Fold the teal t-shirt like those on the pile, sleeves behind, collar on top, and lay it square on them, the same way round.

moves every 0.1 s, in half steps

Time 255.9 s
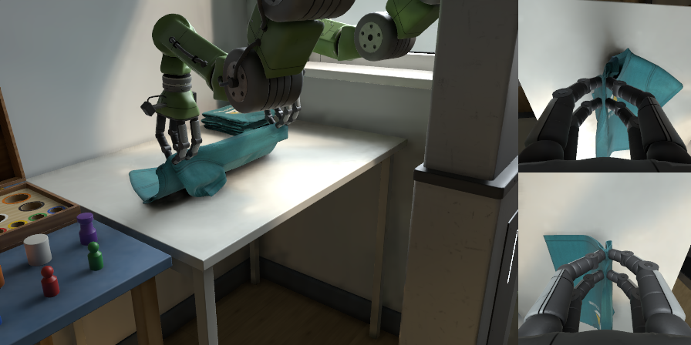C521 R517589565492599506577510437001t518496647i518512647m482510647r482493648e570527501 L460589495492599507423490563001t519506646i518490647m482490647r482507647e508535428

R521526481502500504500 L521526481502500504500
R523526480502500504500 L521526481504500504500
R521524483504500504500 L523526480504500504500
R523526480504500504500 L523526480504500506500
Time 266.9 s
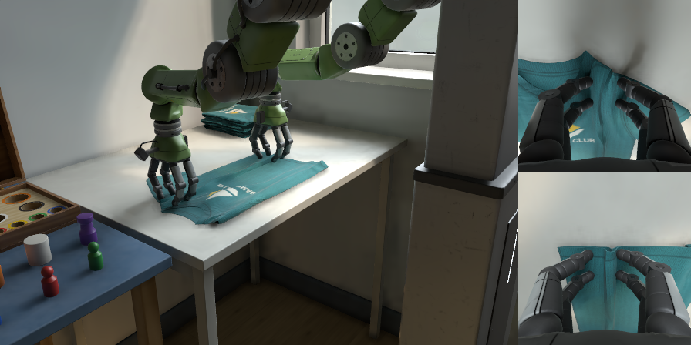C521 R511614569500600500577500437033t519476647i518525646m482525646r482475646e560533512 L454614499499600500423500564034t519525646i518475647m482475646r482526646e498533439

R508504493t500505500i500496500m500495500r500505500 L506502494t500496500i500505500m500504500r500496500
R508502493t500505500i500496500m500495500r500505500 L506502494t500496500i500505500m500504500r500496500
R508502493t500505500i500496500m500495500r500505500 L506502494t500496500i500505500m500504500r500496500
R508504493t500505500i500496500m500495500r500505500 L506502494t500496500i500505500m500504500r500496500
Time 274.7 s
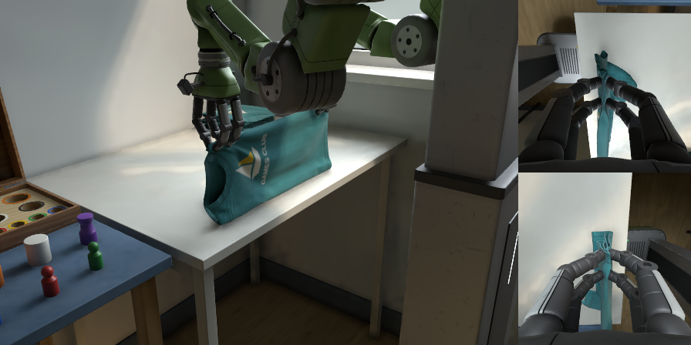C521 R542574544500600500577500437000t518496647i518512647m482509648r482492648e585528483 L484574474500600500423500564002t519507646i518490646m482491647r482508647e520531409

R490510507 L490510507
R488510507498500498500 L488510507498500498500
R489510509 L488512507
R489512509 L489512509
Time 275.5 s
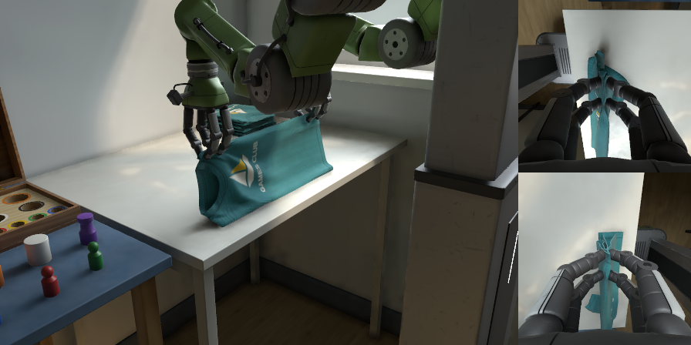C521 R536581549503600497577496437000t518496647i518512647m482509648r482492648e580530489 L478580479503600497422504563002t519507646i518490646m482491647r482508647e516533416

R485516513498500496500 L485516511498500496500
R485518511498500496500 L485516513498500496500
R485518511498500496500 L483518513498500496500
R483518513498500496500 L483518513498500496500
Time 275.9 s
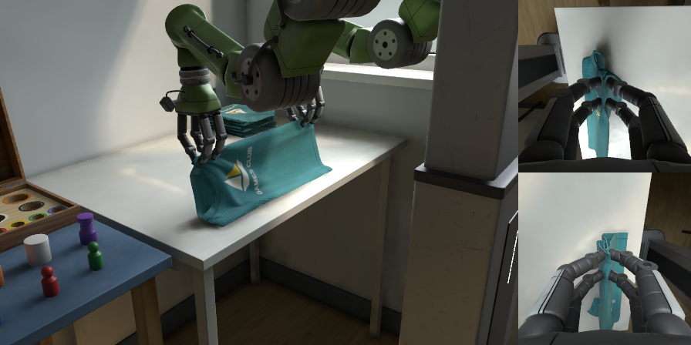C521 R532584552506600495577492437000t518496647i518512647m482509648r482492647e576530494 L475584482506600495423508563002t519507646i518490646m482491647r482508647e513533420

R483518513498500496500 L483520513498500496500
R483520513498500496500 L483520511496500496500
R485520511496500496500 L483522511496500496500
R483520513 L483522513498500496500
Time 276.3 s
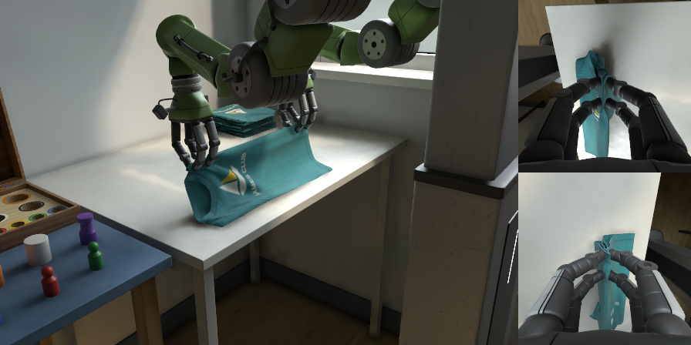C521 R529589555509599492577488437000t518496647i518512647m482509648r482492647e572531499 L471589485509599492423512563002t519507646i518490646m482491647r482508647e509533426

R483522513498500498500 L485522513498500496500
R485522513498500496500 L483520513498500496500
R485520513496500494500 L483520511498500496500
R483520511496500496500 L483522511496500496500
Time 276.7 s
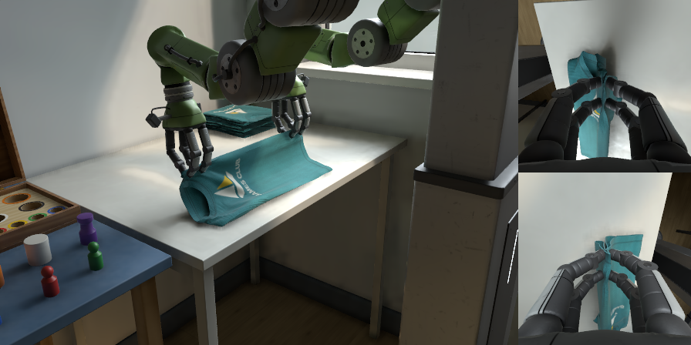C521 R525594558512599489576484438000t518496647i518512647m482509648r482492647e567531505 L468594488512599490424516563002t519507646i518490646m482491647r482508647e505533431

R483522511498500496500 L485522511496500496500
R485522511498500496500 L485520513498500496500
R485520513498500496500 L485520511498500496500
R485520511496500496500 L485522511498500496500
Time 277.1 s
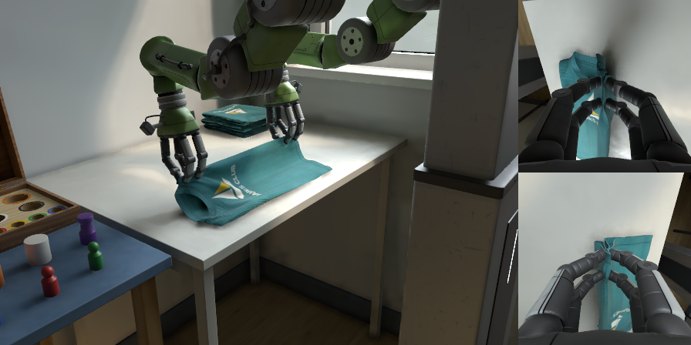C521 R522598561515598487576480438000t518496647i518512647m482509648r482492647e562530510 L465598490515598487424520562002t519507646i518490647m482491647r482508647e501532436

R485520511496500496500 L485522511496500496500
R487520511498500496500 L485520511498500496500
R487518511498500496500 L487518509498500496500
R487518509498500496500 L489518509498500496500
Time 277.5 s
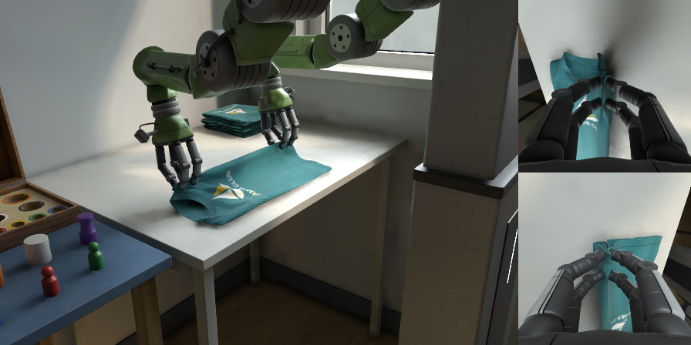C521 R518603563519597484575475439000t518496647i518512647m482509648r482492647e557528515 L461603493519597484425525562002t519507646i518490647m482491647r482508646e496530442

R489516509498500496500 L487516509498500496500
R489516509498500496500 L489516509498500496500
R489514509498500496500 L488516507498500498500
R488514507 L488514507498500498500
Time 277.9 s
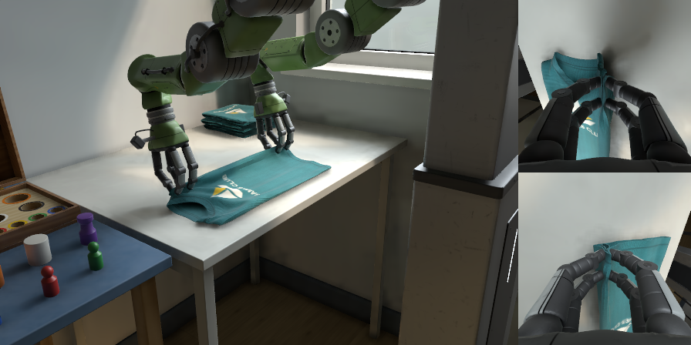C521 R516607566522596482574472439000t518496647i518512647m482509648r482492647e552526520 L458607495521596482426528561002t519507646i518490647m482491647r482508646e491527447

R490512505498500498500 L490512507498500498500
R492512505 L492512505
R492510505500500498500 L492510503500498498500
R494508502500500498500 L494508502500498498500
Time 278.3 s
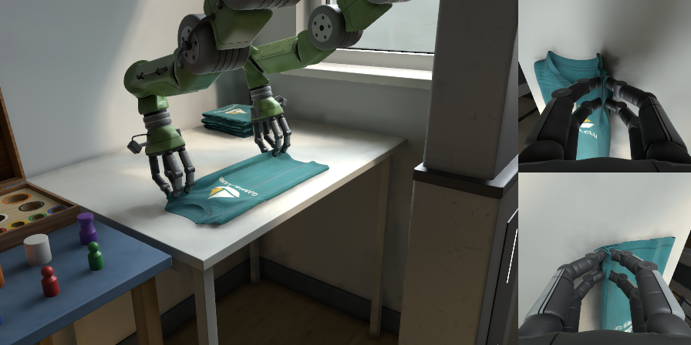C521 R514610567523595481574470440000t518496647i518512647m482509648r482492647e548524524 L456610497523595481426530560002t519507646i518490647m482491647r482508646e488524451

R496506502 L494506502498500498500i500546464
R498502500 L498504500
R500498500500500500500
hold
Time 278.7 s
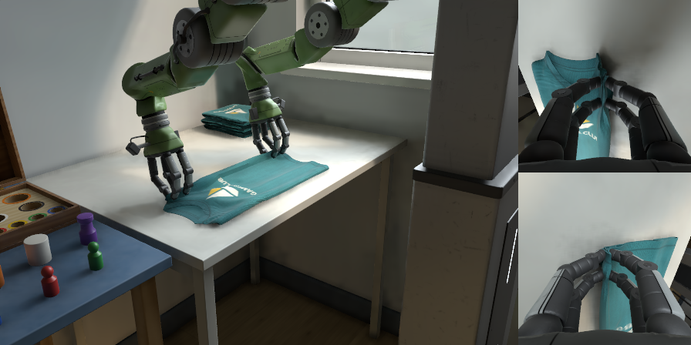C521 R513611568524595480574469440000t518496647i518512647m482509648r482492647e547522526 L456611497524595480426531560002t519507646i518490647m482491647r482508646e485522454

hold
hold
hold
hold
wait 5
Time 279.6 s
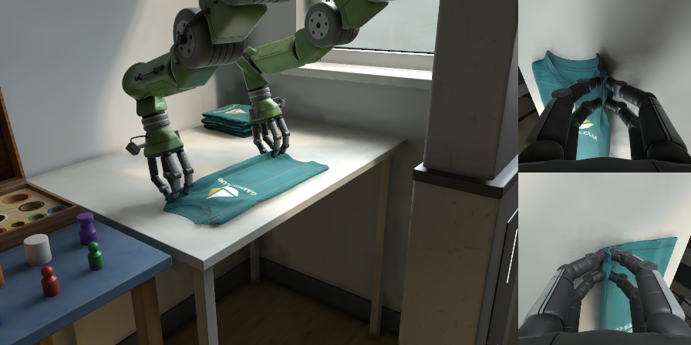C521 R513611568523595480574469440000t519496647i518512647m482509648r482492647e547522526 L456611497524595480426531560002t519507646i518490647m482491647r482508646e485522453

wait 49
Rt500534475i500453463m500452461r500547461 Lm500546463r500455464
Rt500523484i500463475m500463474r500536474 Lt500479486i500535476m500535475r500466476
Rt500495497i500493494m500495494r500504494 Lt500504498i500505494m500505494r500497495
Rt500472500i500520499m500522499r500477499 Lt500525501i500479500m500478500r500524500
Rt500469500i500527500m500528499r500471500 Lt500529502i500473501m500473500r500530501
Rt500473501i500528502m500529501r500471501 Lt500525501i500473502m500472501r500529501
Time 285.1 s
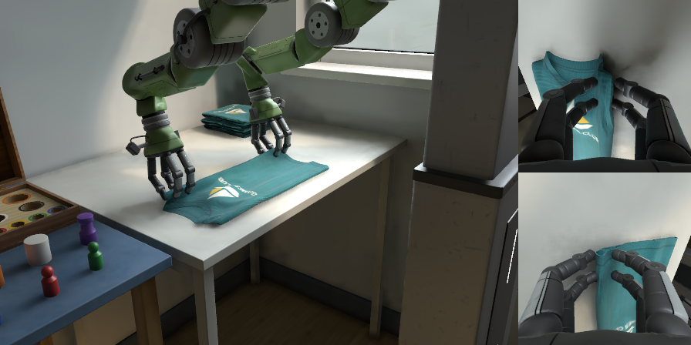C521 R513611568524595480574469440035t519473647i518524646m482523646r482477646e547522526 L456611497524595480426531560036t519528647i518476646m482476646r482524646e485522453

Rt500490499i500513500m500514500r500486500 Lt500509500i500487500m500487500r500513500
Rt500499500i500503500m500504500r500496500 Lt500501500i500497500m500496500r500503500
Rm500499500r500501500 Lt500498500m500501500
L502498498
Lt500497500i500504500m500504500r500496500
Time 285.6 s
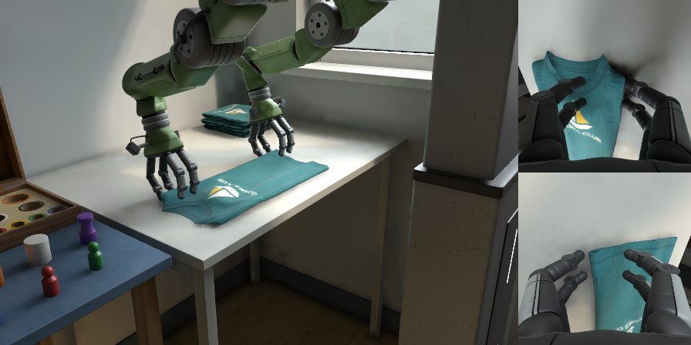C521 R513611568524595480574469440056t519464647i518536646m482536646r482464646e547522526 L456611497524595480426531560056t519536646i518464647m482464646r482536646e485522453

Lt500493499i500510499m500510499r500490499
Lt500492499i500511498m500511498r500489498
Lm500508499r500492499
R502496496 Lt500496500i500504500
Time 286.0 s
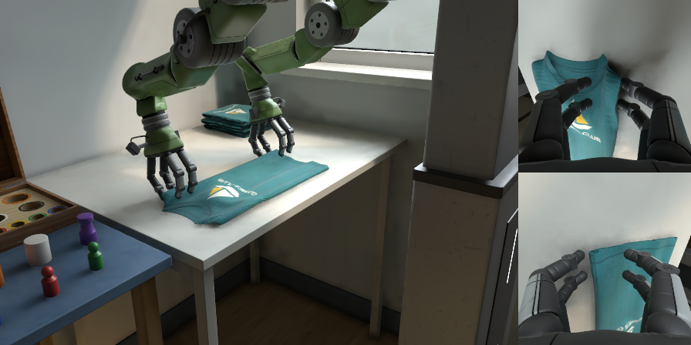C521 R513611568524595480574469440056t519464647i518536646m482536646r482464646e547522526 L456611497524595480426531560038t519528646i518474645m482474645r482526645e485522454

R498488498 L500490498m500501501
R496478502 L496482500i500500501r500500501
R494472504 L494476502
R494468504 L494472504
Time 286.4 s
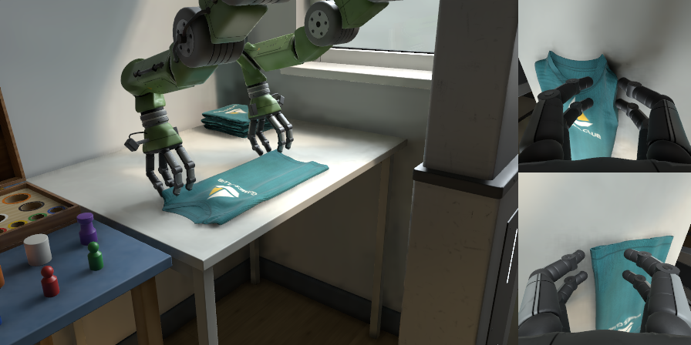C521 R512607568523595480574469440056t519464647i518536646m482536646r482464646e547522526 L455608498524595480426531560035t519526646i518475646m482475646r482525646e485521453

R494466504 L494472504
R494468504 L494472504
R498472498500506500500 L496472502502502500500t500506501i500493501m500493501r500506501
R500478494502514500500 L498474500502504500500t500510501i500489501m500489501r500510501
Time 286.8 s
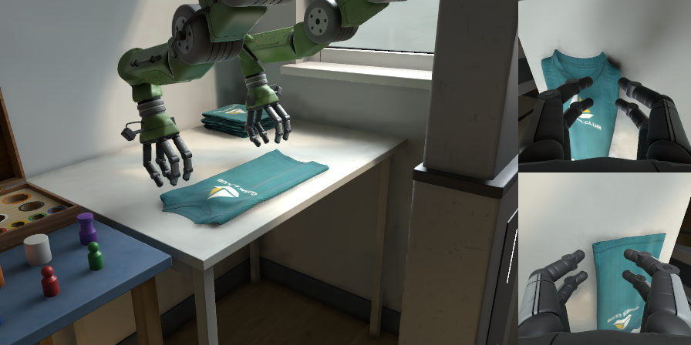C521 R511602569523595480574470440056t519464647i518536646m482536646r482464646e546520526 L454603499524595480426531560036t519526646i518475646m482475646r482526646e485520453

R503480490504520500500 L504478500502512500500r500509500
R503480484506522500500 L506480502504520502500t500504500
R502480476506524500500 L510482503506526502500m500498500
R502482472504526500500 L512480507506528500500
